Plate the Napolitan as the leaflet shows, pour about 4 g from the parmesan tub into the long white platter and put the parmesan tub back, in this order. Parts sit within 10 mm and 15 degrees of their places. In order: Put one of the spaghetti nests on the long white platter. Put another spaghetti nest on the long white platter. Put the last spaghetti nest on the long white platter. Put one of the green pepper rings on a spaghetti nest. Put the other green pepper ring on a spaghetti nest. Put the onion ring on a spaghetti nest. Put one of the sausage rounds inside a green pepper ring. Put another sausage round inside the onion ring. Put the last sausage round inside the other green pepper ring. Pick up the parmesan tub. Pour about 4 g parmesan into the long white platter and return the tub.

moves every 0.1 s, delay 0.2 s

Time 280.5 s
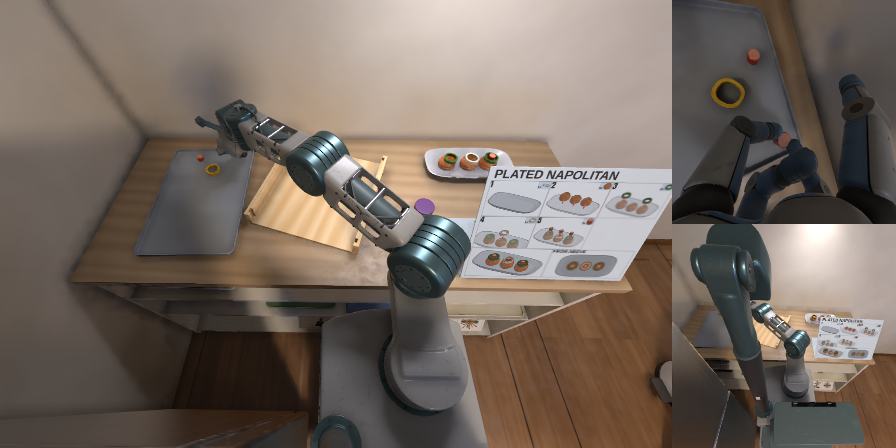C558 R424656424468580550584500554015t500484657i600500655m500518659r524500599e497592343 E500558

R556490499498506500500
R555491499498506500500
R555491499499506499500
R555491498499506499500
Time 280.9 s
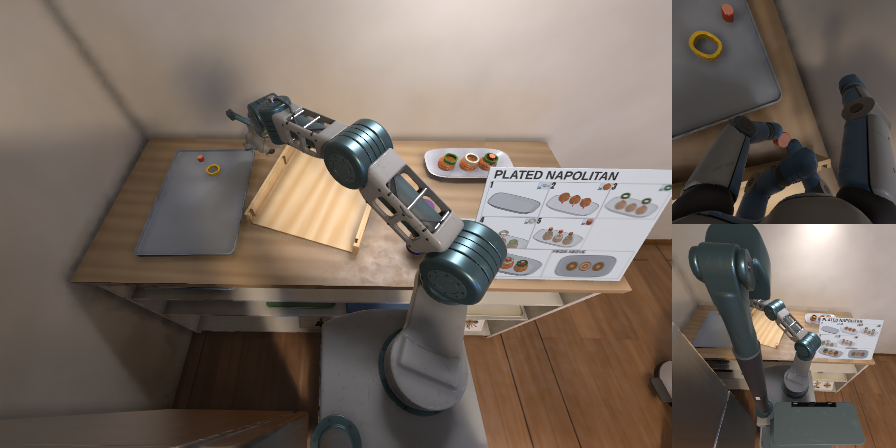C558 R448652423472581551589501546015t500484657i600500655m500518659r524500599e515584340 E500558

R555492498498506499500e536487489
R556493499498506499500e535489489
R556494499498506500500e534486490
R555495499498507500500
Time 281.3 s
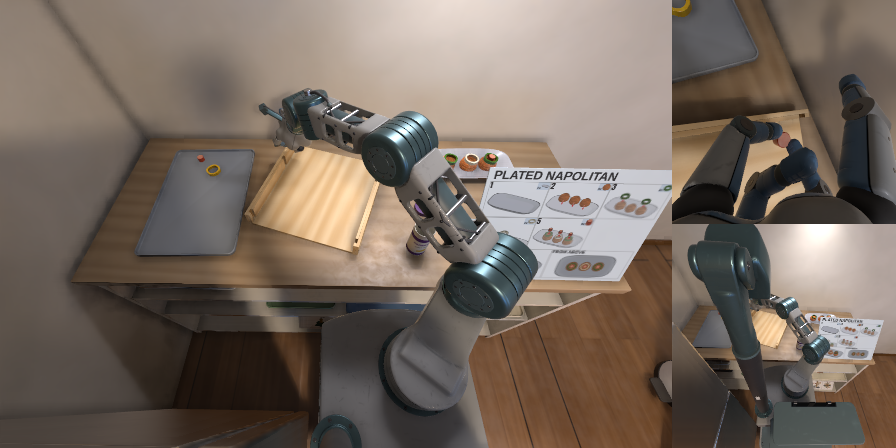C558 R472649423478582553593501537015t500484657i600500655m500518659r524500599e531578334 E500558

R556495499499507499500
R555497499499506499500
R555497498498506500500
R556498499498507500500
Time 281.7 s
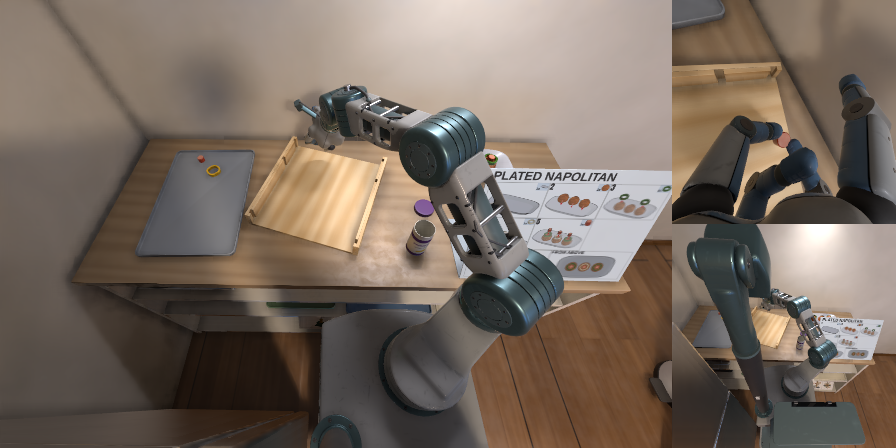C558 R497648422483583554596501528015t500484657i600500655m500518659r524500599e544572329 E500558

R556498499499507499500e527494489
R555499499499506499500e526496490
R555500498499506500500e526496491
R555500499499507500500
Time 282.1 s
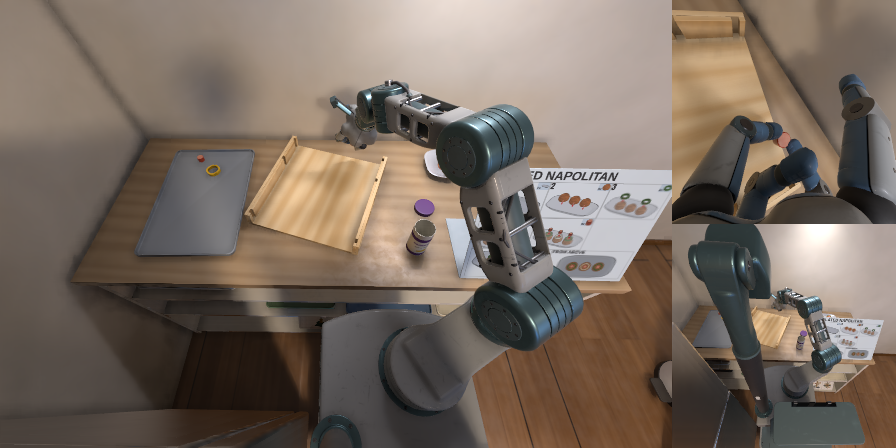C558 R521646421489584554598501519015t500484657i600500655m500518659r524500599e556567324 E500558

R555501499498507499500
R555501499498506499500
R556502498499506500500
R556502498499506500500
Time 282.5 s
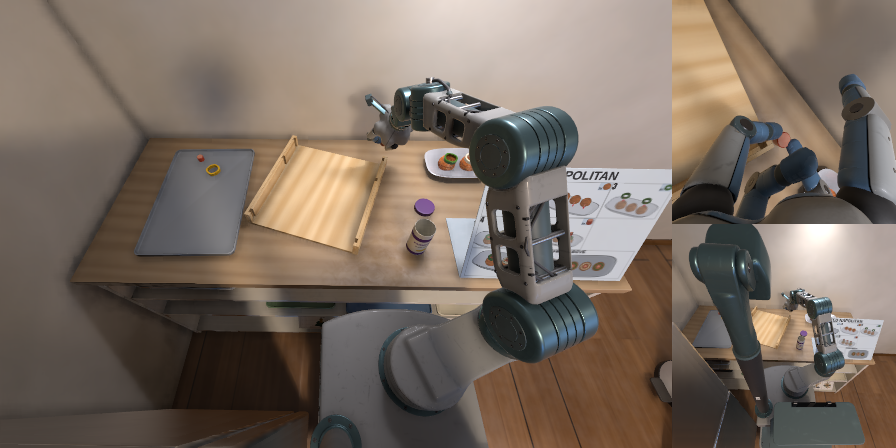C558 R545646421494585553600501509015t500484657i600500655m500518659r524500599e567565321 E500558

R555502499499506500500e523503494
R555503499499506500500
R556503498499507500500
R555503499499506499500
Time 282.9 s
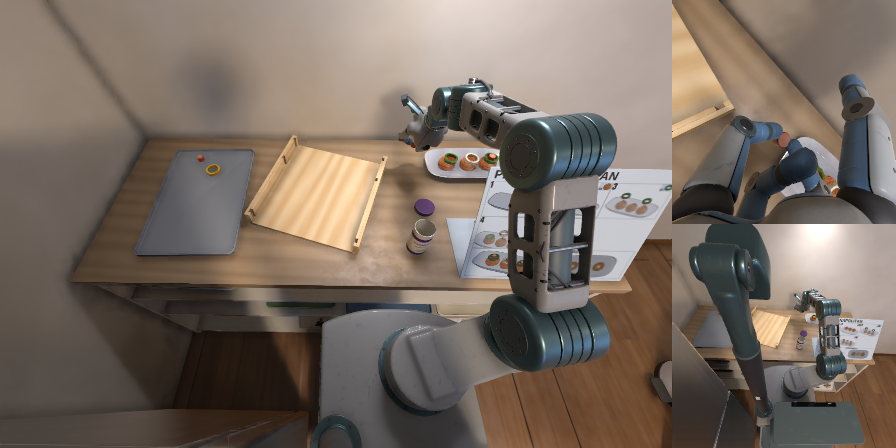C558 R570647420499585552600501500015t500484657i600500655m500518659r524500599e577566319 E500558

R555504499499506499500
R555504499499507500500
R554504499500507500500
R551504499500506500500e521510502
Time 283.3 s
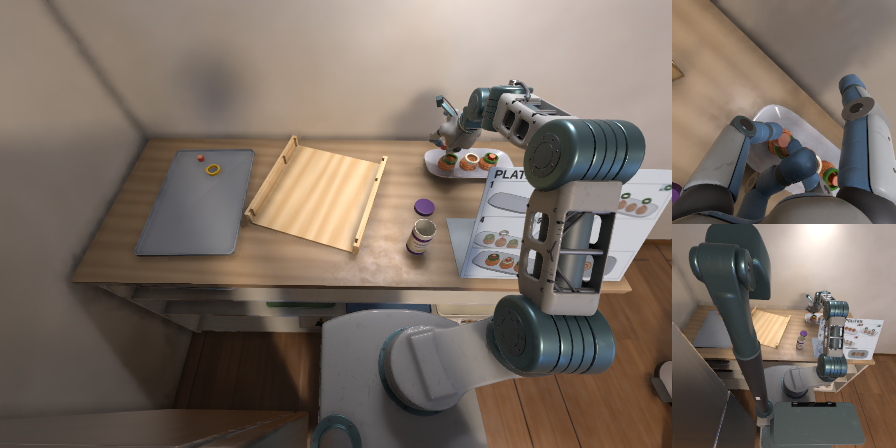C558 R594649419504586551600501490015t500484657i600500655m500518659r524500599e586567319 E500558

R541505499499506499500e515510503
R530505499499506499500e509506503
R517503500e506505502
R509502499500502500500e503502500
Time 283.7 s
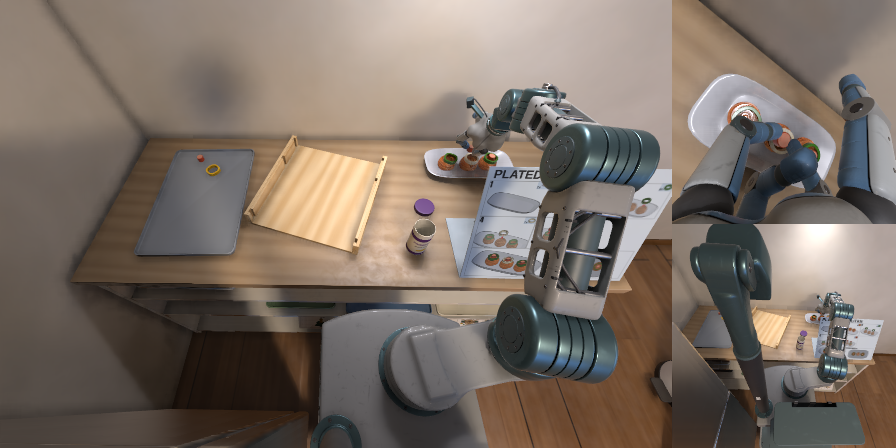C558 R612651419509587549598500481015t500484657i600500655m500518659r524500599e593570320 E500558

R504501499
hold
hold
hold
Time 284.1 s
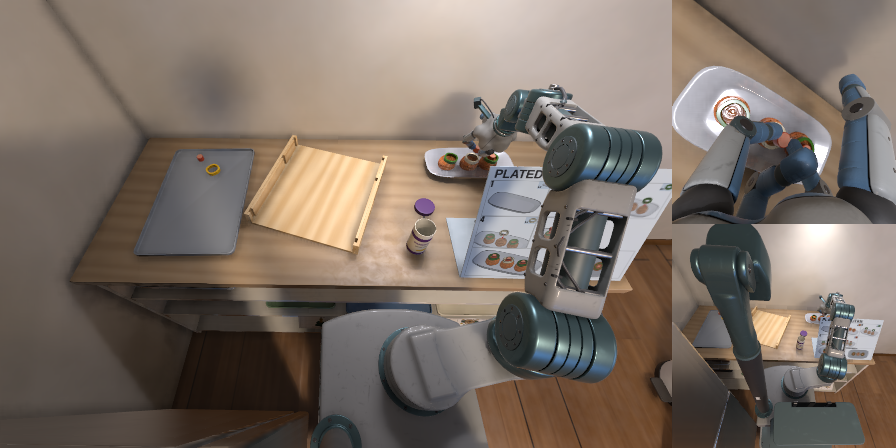C558 R615651419510587549598500479015t500484657i600500655m500518659r524500599e594571320 E500558

R500508498
R499515497
R500516498
R500511499
R500506499
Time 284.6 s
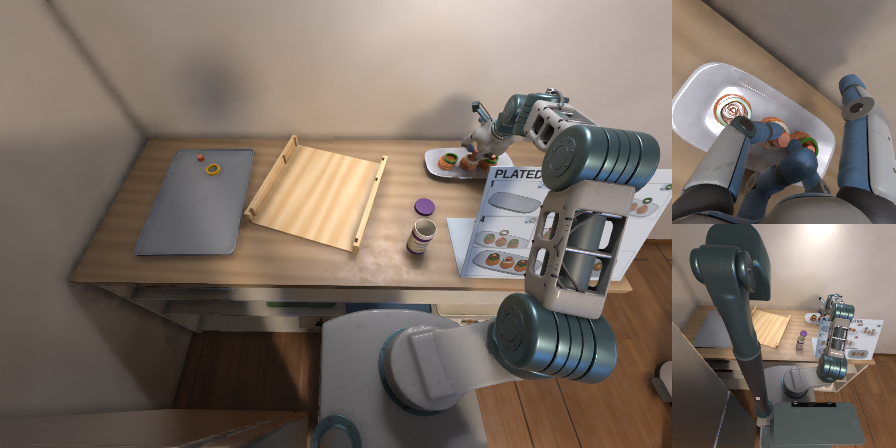C558 R615655418510587549598500479015t500484657i600500655m500518659r524500599e594572321 E500558

R500502500
hold
hold
Rt500490500m500508500
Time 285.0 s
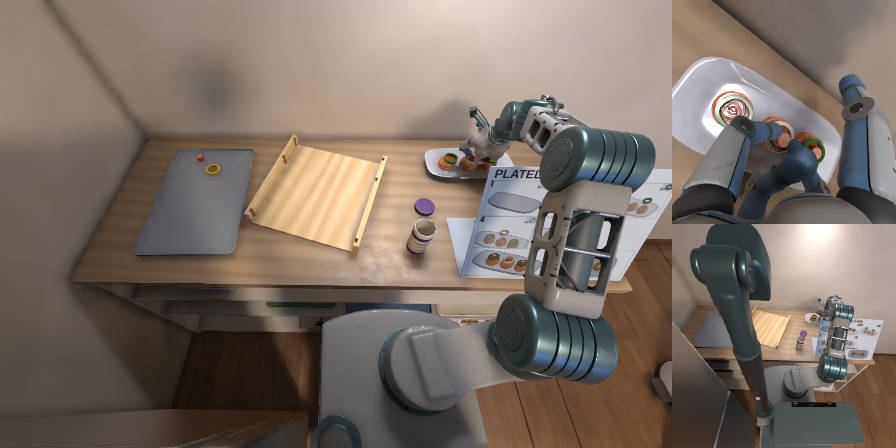C558 R615658418510587549598500479015t500484657i600500655m500518659r524500599e594573321 E500558

Rt500487499
Rt500489497m500508500
Rt500492500m500507500
Rt500499502m500502499
Rt500502503
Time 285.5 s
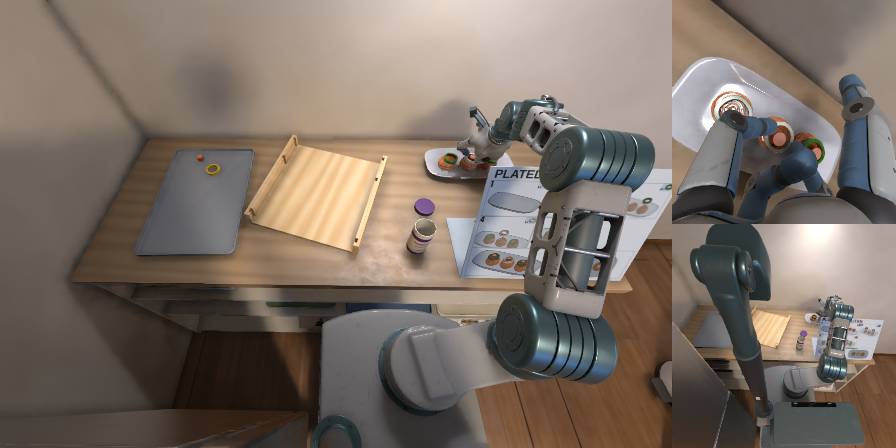C558 R615658418510587549598500479034t500473655i600500655m500525659r524500599e594573321 E500558

hold
hold
hold
hold
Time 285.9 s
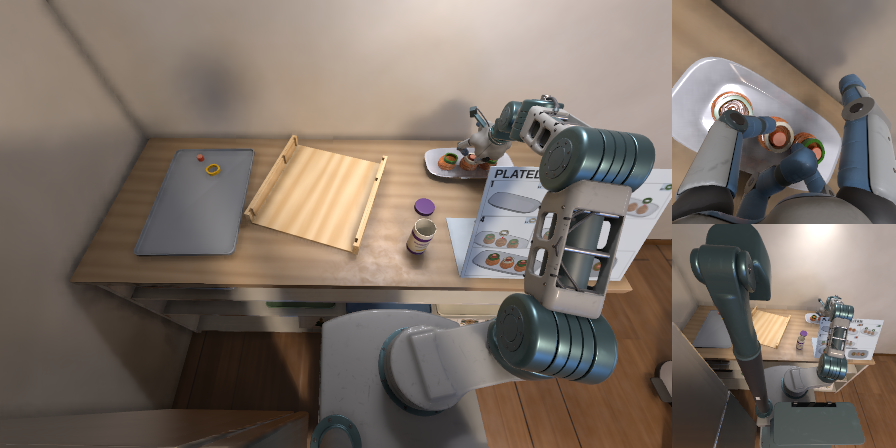C558 R615658418510587549598500479034t500474657i600500655m500526658r524500599e594573321 E500558

R488491500501498500500
R475483500502495500500
R460485500503494501500
R450493501502494501500
R445497501502493501500e480495496
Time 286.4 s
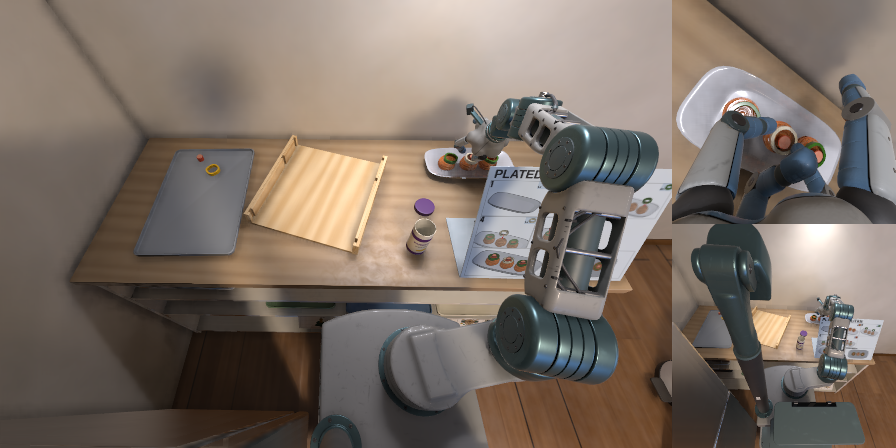C558 R608653418508585551599500484034t500474657i600500655m500526658r524500599e590569319 E500558

R444498501502493501500e480496496
R445499500502494501500e480498498
R444499502503494501500
R445500501503494500500
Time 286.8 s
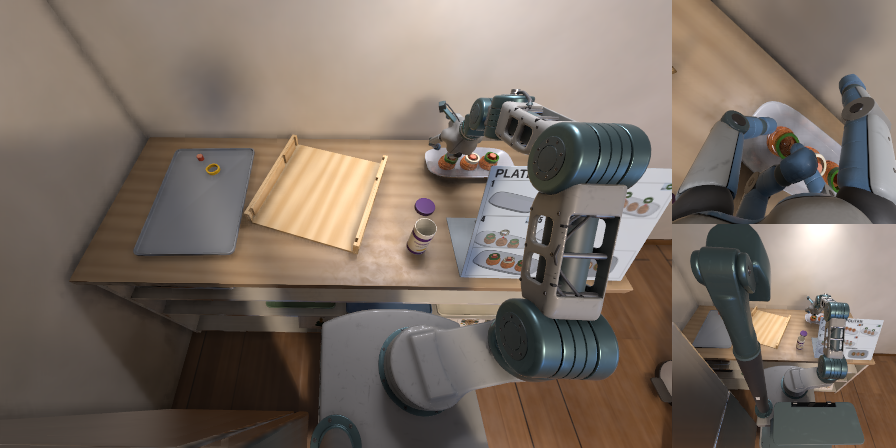C558 R584652419502584555600502494034t500474657i600500655m500526658r524500599e581567317 E500558

R445501501502494500500
R444500501502494501500
R444500501502494501500
R445499501502494501500
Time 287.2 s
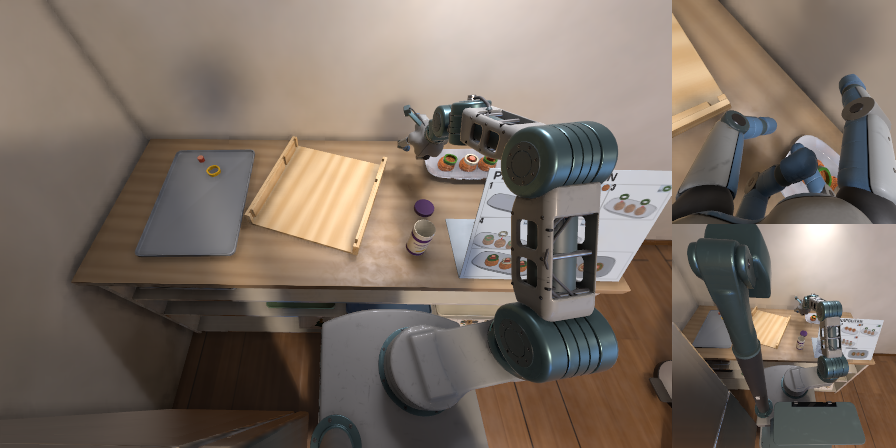C558 R559653419496582558600503503034t500474657i600500655m500526658r524500599e572567318 E500558

R445500501502494501500e478505504
R445500501503493500500e477508504
R445500501503494500500
R444499501503494501500
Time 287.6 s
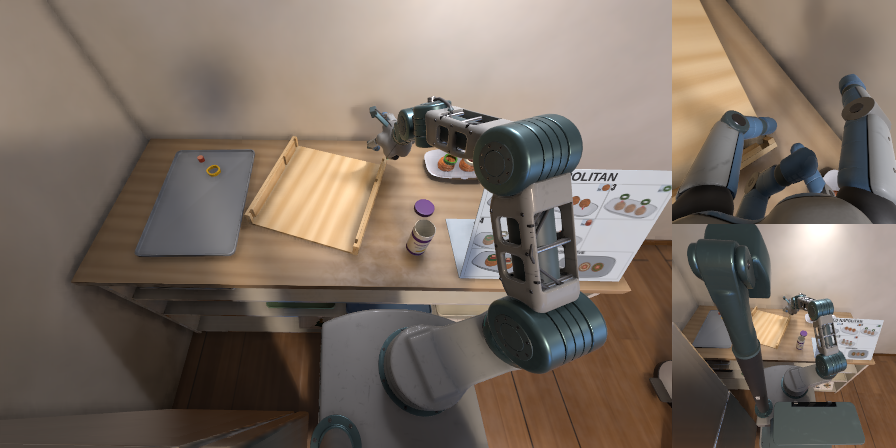C558 R535652420490580559599504512034t500474657i600500655m500526658r524500599e562568320 E500558

R444500501503494501500
R445500501502494501500
R445500501502493501500
R446500501503493501500
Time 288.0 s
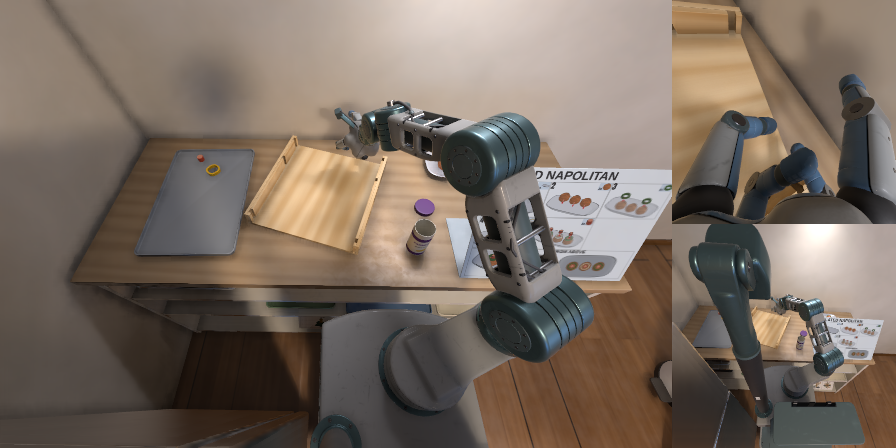C558 R510652420483577561598504521034t500474657i600500655m500526658r524500599e551570324 E500558

R445500501503494501500e473513507
R445500501503494501500
R445500501503494501500
R445500501503494500500
